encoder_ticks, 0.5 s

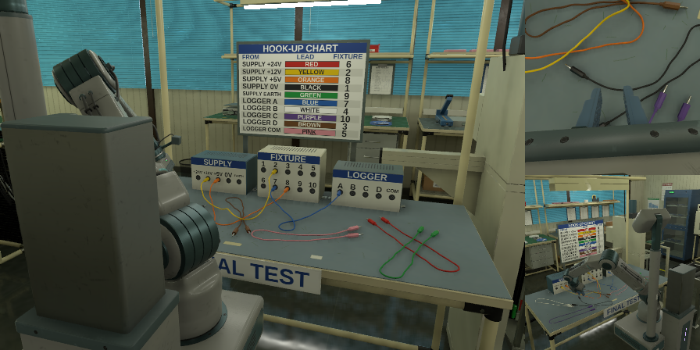R joints -73 41 -48 97 -1 59 102, 505 237 86, 18 -47 -87, -94 -34 -1, 28. Torso joints 414. Base. Camera -499 -311 466, 93 26 -28, 27 -96 0
1218,2510,1507,3148,2038,2725,3212,28,414,0,0,2048

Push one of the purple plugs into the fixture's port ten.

1149,2513,1464,3233,2138,2821,3457,28,414,0,0,2048
